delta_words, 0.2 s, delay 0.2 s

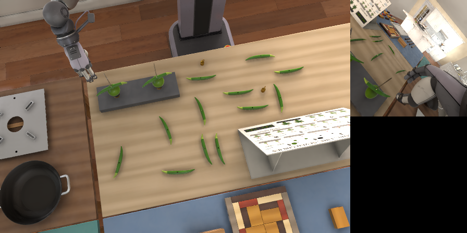R -303 860 436, 8 100 -3, 30 -5 -95, 35, tips 13 15 104, 20 63 105, 6 63 105, -8 34 56. Base. Camera 1109, -3 95 31, 100 3 0

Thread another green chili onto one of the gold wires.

R right 88 up 65 away 23 cw 4 open 1t500500500m500500500r500500499 B500500500
